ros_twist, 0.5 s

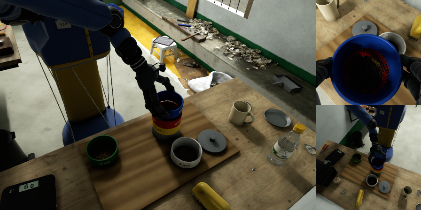R 808 137 188, 50 37 -78, 61 -80 0, 115, tips 0 -72 177, 15 64 178, -15 66 178. Base. Camera 1281 -245 756, -59 42 -69, 55 84 4

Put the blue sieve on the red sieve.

twist: {linear: {x: -0.001, y: 0.004, z: -0.013}, angular: {x: -0.02, y: 0.01, z: 0.00}}
gripper: {position: 0.100}
thumb: {thumb_x: 0.000, thumb_y: -0.003, thumb_z: -0.001}
index: {index_x: 0.000, index_y: 0.001, index_z: 0.000}
middle: {middle_x: 0.000, middle_y: 0.002, middle_z: 0.000}
cmd_vel: {linear: {x: 0.000, y: 0.000}, angular: {z: 0.002}}
